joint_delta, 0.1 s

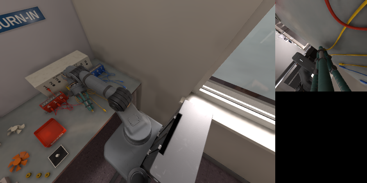R joints 19 -23 76 50 -32 134 -122, 470 54 33, -79 23 -58, 55 -17 -82, 14. Torso joints 703. Base. Camera -18 110 726, 33 -47 -82, -82 -58 0

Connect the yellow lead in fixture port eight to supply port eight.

R519517454521500531506486
